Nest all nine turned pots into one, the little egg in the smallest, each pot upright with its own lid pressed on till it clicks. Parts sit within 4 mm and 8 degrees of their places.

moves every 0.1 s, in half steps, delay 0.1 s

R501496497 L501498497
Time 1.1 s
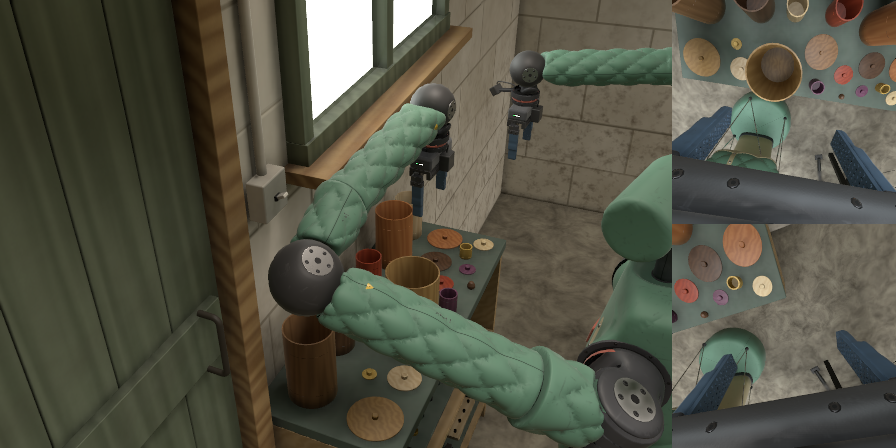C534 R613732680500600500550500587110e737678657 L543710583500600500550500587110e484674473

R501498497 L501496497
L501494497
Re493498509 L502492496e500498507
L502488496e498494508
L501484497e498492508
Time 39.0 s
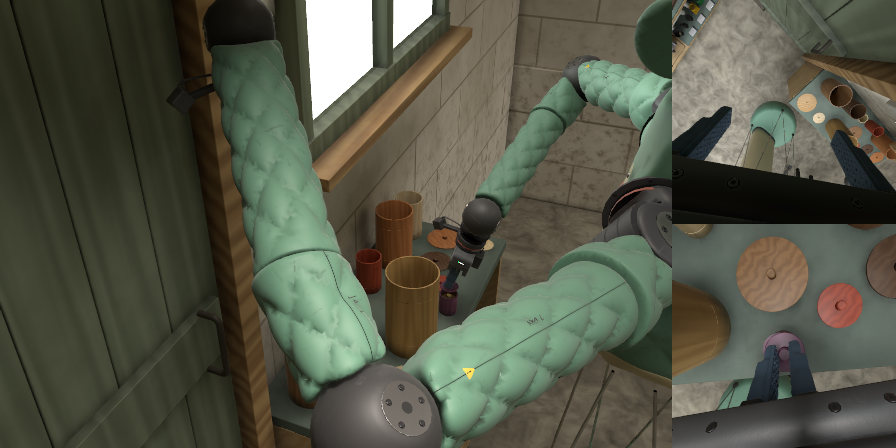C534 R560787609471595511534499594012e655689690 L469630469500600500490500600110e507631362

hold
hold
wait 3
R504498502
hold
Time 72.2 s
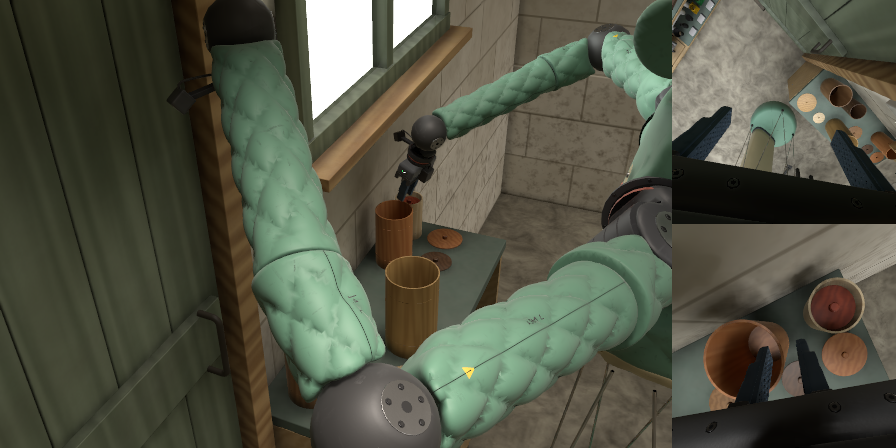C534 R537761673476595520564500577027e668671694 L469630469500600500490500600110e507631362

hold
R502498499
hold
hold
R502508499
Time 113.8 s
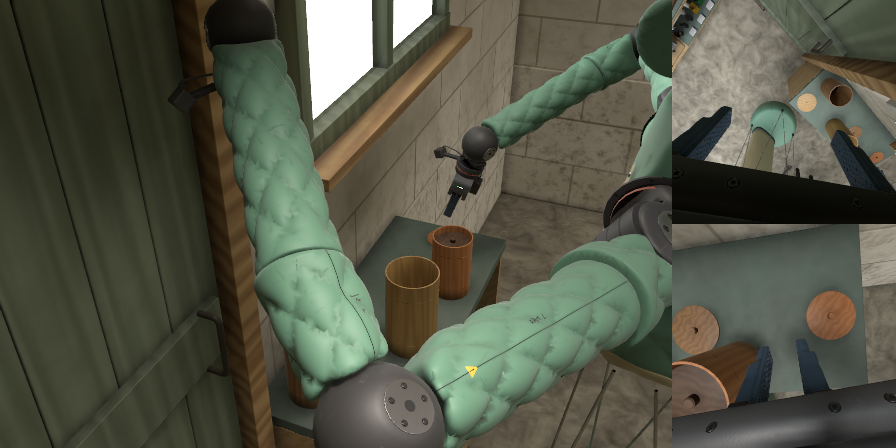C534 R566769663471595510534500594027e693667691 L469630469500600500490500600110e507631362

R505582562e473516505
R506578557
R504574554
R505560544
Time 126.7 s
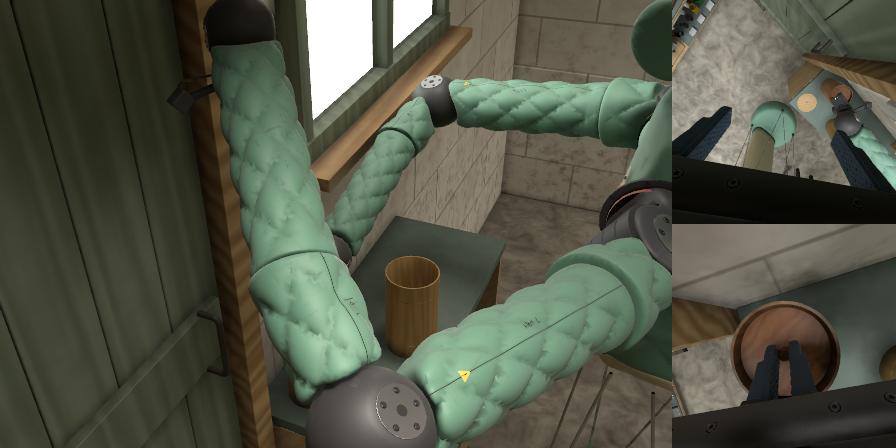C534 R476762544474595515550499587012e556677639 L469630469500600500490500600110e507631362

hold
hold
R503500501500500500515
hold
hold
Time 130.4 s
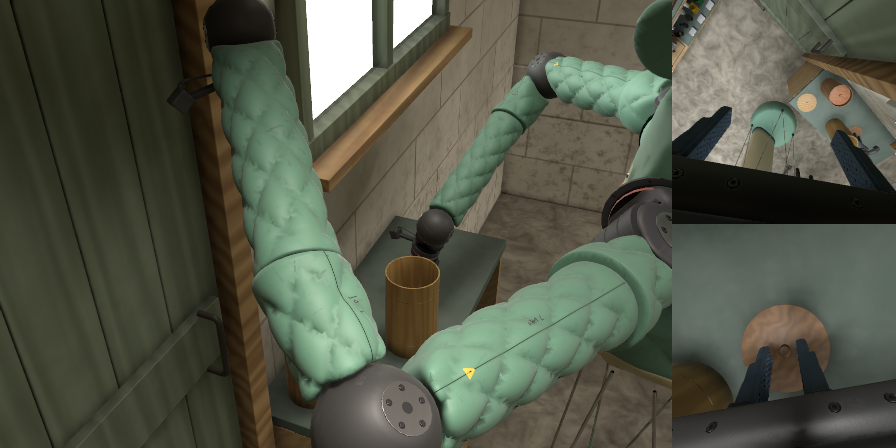C534 R535799619471595511534500594027e631684688 L469630469500600500490500600110e507631362

R502510499500502500503
R502520499
R502522499500500500500
R501514502
R503506501
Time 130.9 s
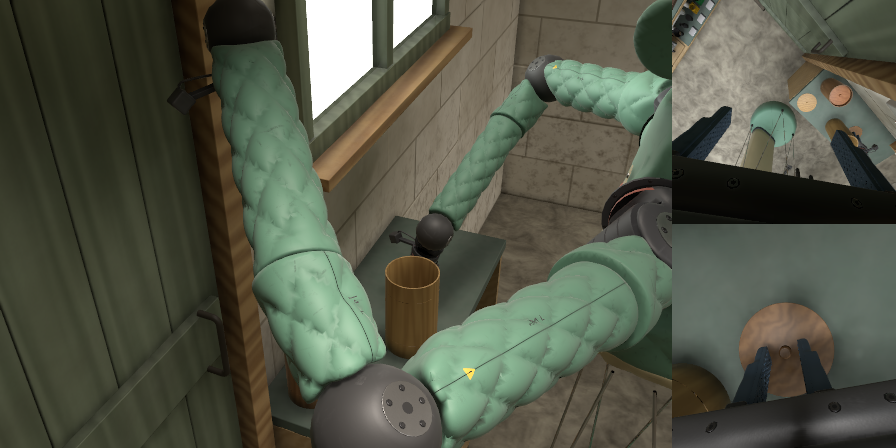C534 R534802618471595511534500594030e630687687 L469630469500600500490500600110e507631362

R503500501
hold
hold
R503498501500500500469
hold
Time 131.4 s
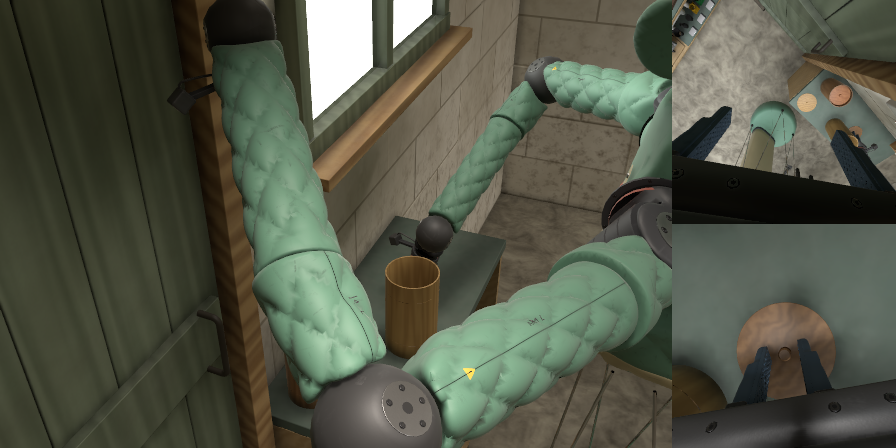C534 R534803618471595511534500594030e630687687 L469630469500600500490500600110e507631362

hold
hold
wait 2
R502490499
R502474499
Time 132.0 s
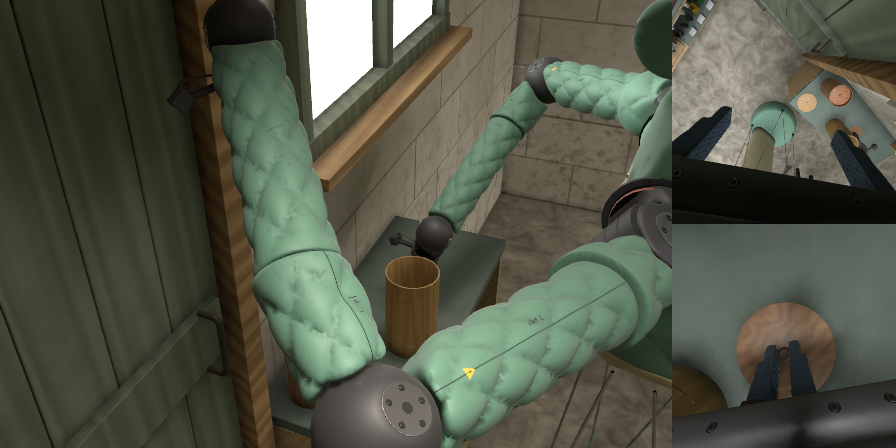C534 R534803619471595511534500594012e630687687 L469630469500600500490500600110e507631362

R499448503e497468507
R494424506500498500500e498456508
R485404506e499448510
R478394506500498500500e495446508
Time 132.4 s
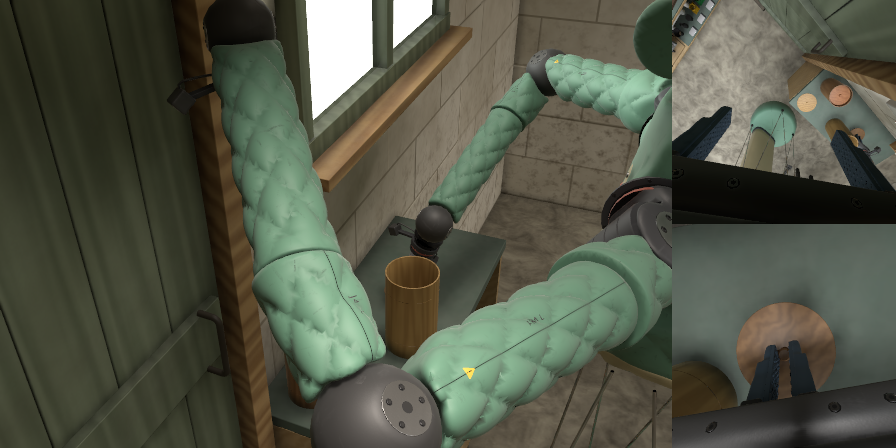C534 R534794619471595511534500594012e632682689 L469630469500600500490500600110e507631362

R470388504500498500500e490442506
R464392498500498500500e480444502
R461392489e467448496
R457396479e462452495
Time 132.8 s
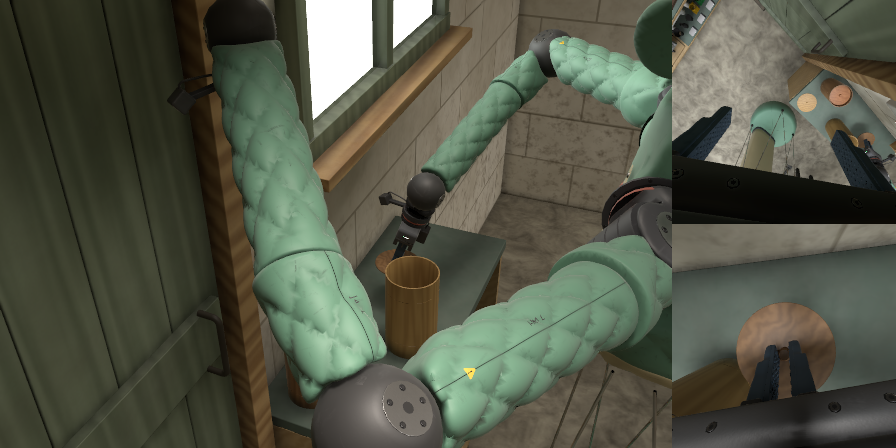C534 R527772619470595510532500595012e631670690 L469630469500600500490500600110e507631362

R454402467e449456489
R452410452500502500500e432464480
R453428433e419474474
R452446417500502500500e404484464
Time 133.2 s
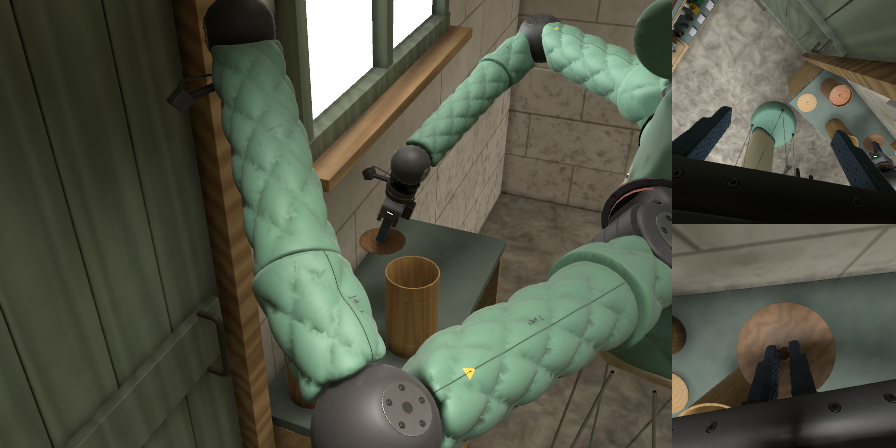C534 R517751613471595511532500595012e622660688 L469630469500600500490500600110e507631362

R454464404e398496458
R457482400e392504448
R459496396498502501500e394512444
R458504395e396518439
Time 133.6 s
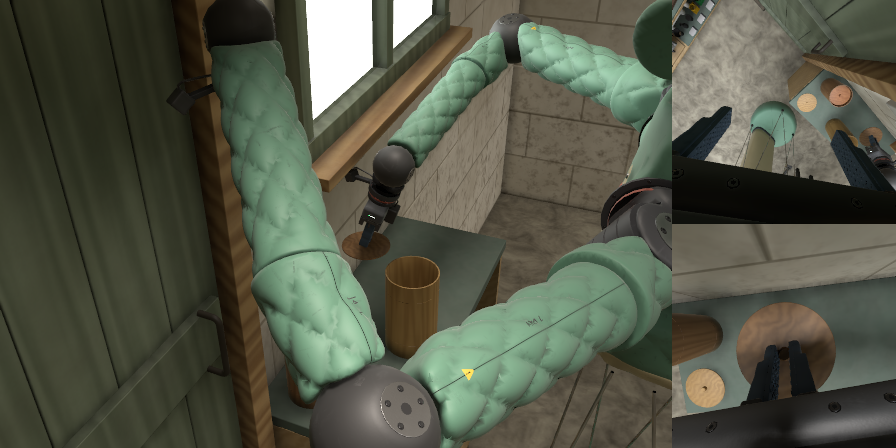C534 R507744594471595511533499594012e602657680 L469630469500600500490500600110e507631362

R456510398e397524433 Le492500510
R452512400e401524429
R450518404e406530425
R445514405e407522418
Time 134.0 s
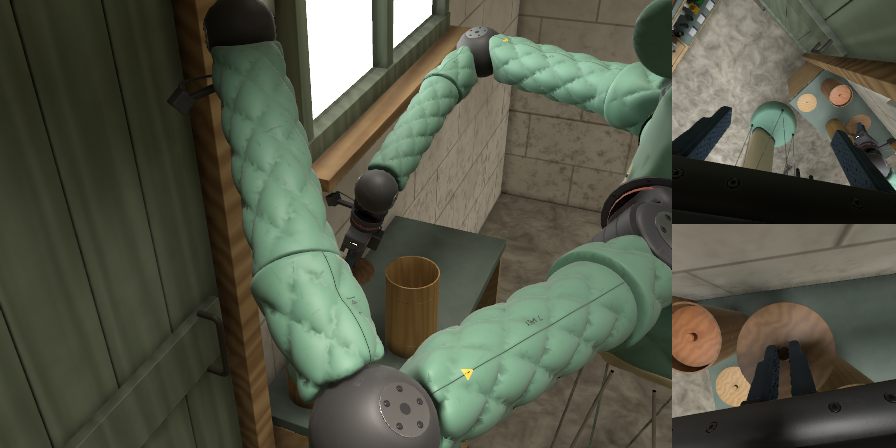C534 R497746572471595511534500594012e581661667 L469630468500600500490500600110e507631362

R444522410
R439518418
R446516432e439528429
R457516447e448518436
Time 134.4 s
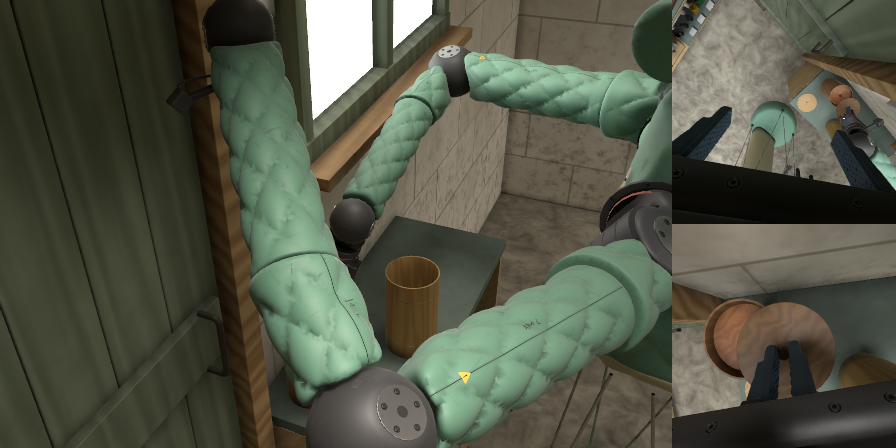C534 R484751553471595511534500594012e564666651 L469630468500600500490500600110e507631363

R470512465e466518455
R479508477e475516466
R490502487e485512479
R498500497
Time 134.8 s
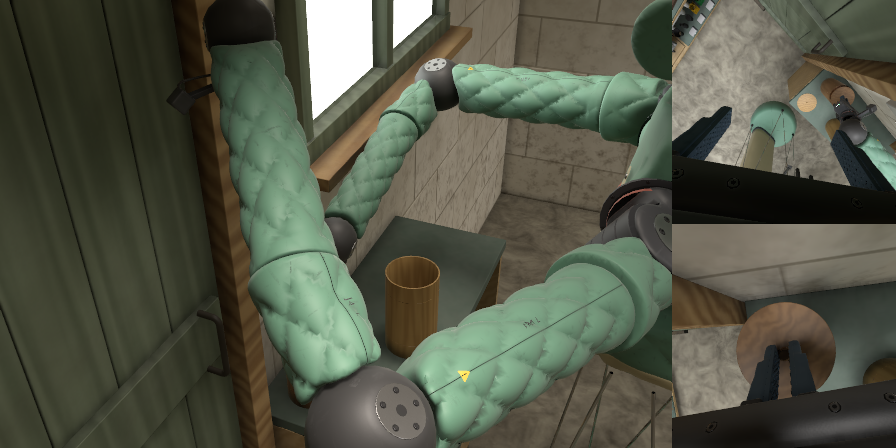C534 R476754544471595511534500594012e557668642 L469630469500600500490500600110e507631363

hold
hold
hold
R503504501
R505510501
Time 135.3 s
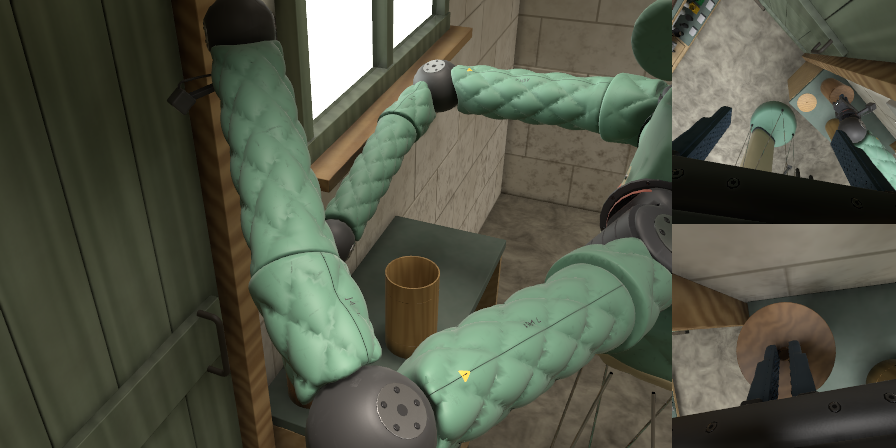C534 R475754543471595511534500594012e556668641 L469630469500600500490500600110e507631362

R505512501
R503508501
R503510501
R503512501
